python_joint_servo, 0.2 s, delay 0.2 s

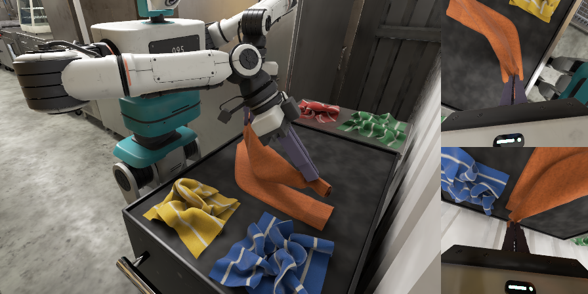R joints 100 35 -95 95 -109 63 -131, 633 -109 1073, 59 18 -79, -29 96 0, 3. L joints 120 21 -105 106 -65 76 22, 396 30 1067, 4 -6 -100, -84 -54 0, 4. Torso joints 401. Base. Camera 732 -537 1382, -52 67 -53, 79 62 0
right.servo_j([1.753, 0.612, -1.657, 1.654, -1.905, 1.107, -2.287])
right.gripper.move(0.003)
left.servo_j([2.098, 0.364, -1.837, 1.844, -1.137, 1.322, 0.380])
left.gripper.move(0.004)
torso.move(0.401)
base.move(0.000, 0.000, 0.000)

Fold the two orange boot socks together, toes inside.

right.servo_j([1.756, 0.660, -1.657, 1.702, -1.907, 1.109, -2.288])
right.gripper.move(0.002)
left.servo_j([2.100, 0.329, -1.827, 1.843, -1.132, 1.316, 0.413])
left.gripper.move(0.000)
